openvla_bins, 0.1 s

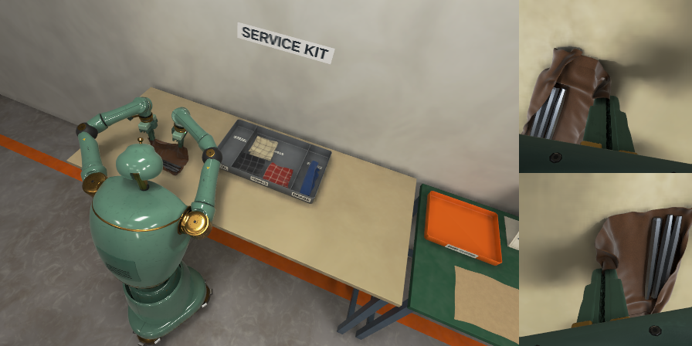R -425 -152 1609, -21 61 76, -23 73 -65, 2. L -589 -195 1634, -2 70 72, 23 -69 68, 2. Base. Camera 1287, 7 -62 -78

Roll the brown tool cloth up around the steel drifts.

130 126 137 128 128 128 0 129 127 136 128 128 128 0 128 128 128
